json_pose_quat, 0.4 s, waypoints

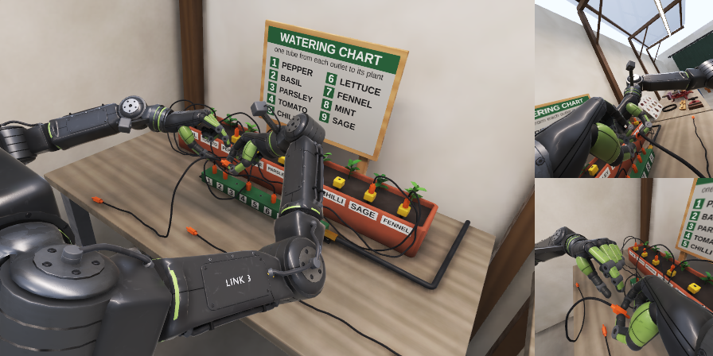R 533 0 203, -49 44 -75, 68 73 -1, 5, tips 19 28 107, 19 51 108, 6 45 62, -10 43 56, -22 42 51. L 528 28 242, 18 -75 -64, -39 54 -74, 23, tips 15 -21 124, 15 -73 125, 6 -43 74, -10 -40 66, -21 -39 60. Base. Camera -23 -470 664, 70 45 -56, 58 -81 8
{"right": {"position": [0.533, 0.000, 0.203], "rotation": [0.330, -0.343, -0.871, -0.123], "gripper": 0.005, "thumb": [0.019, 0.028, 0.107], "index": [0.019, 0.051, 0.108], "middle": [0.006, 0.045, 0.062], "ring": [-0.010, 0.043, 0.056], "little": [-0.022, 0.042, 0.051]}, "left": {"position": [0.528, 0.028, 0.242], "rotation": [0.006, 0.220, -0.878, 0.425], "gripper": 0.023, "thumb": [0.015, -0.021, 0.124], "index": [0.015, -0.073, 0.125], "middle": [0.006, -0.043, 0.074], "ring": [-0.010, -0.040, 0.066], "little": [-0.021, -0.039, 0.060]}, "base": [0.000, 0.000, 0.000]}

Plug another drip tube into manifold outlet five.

{"right": {"gripper": 0.000, "thumb": [0.018, 0.032, 0.105], "index": [0.021, 0.043, 0.101], "ring": [-0.010, 0.042, 0.056], "little": [-0.022, 0.042, 0.050]}, "left": {"position": [0.524, 0.004, 0.219], "rotation": [0.040, 0.282, -0.826, 0.487], "gripper": 0.015, "thumb": [0.016, -0.027, 0.124], "index": [0.015, -0.065, 0.125], "middle": [0.006, -0.043, 0.075]}}
